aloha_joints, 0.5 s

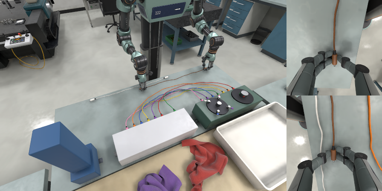R joints -25 5 119 5 -94 1, 275 -255 867, 0 0 -100, 100 3 0, 12, tips 0 -17 146, 12 12 147, -12 12 147. L joints -26 27 117 24 -88 11, 277 330 868, -1 0 -100, -100 1 1, 11, tips 0 15 146, 12 -12 147, -12 -12 147. Torso joints 861. Base. Camera 913 -483 1571, -61 22 -76, 38 93 -3
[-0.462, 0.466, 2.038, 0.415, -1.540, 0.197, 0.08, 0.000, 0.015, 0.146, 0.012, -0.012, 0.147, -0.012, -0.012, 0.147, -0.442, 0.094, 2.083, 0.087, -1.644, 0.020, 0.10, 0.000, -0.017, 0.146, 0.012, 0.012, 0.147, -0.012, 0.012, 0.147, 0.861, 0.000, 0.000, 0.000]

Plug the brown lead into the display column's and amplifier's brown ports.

[-0.461, 0.463, 2.033, 0.413, -1.534, 0.195, 0.00, 0.000, -0.015, 0.129, 0.012, 0.011, 0.136, -0.012, 0.011, 0.136, -0.442, 0.094, 2.078, 0.087, -1.633, 0.021, 0.00, 0.000, 0.010, 0.132, 0.012, -0.008, 0.137, -0.012, -0.008, 0.137, 0.860, 0.000, 0.000, 0.000]
